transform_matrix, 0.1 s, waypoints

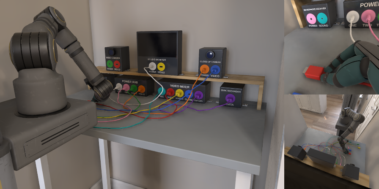R 486 186 12, 0 79 -62, 100 -3 -4, 0, tips 13 32 105, 14 47 105, 6 37 58. Base. Camera -371 -559 363, 84 46 -28, 48 -88 -3
matrix: 0.044 0.999 0.000 0.486 0.615 -0.027 0.788 0.186 0.787 -0.035 -0.616 0.012; gripper: 0.000; thumb: 0.013 0.032 0.105; index: 0.014 0.047 0.105; middle: 0.006 0.037 0.058
base: 0.000 0.000 0.000

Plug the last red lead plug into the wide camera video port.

matrix: 0.049 0.999 0.008 0.487 0.614 -0.037 0.789 0.187 0.788 -0.034 -0.615 0.011; thumb: 0.013 0.038 0.102; index: 0.015 0.042 0.104; middle: 0.005 0.037 0.058
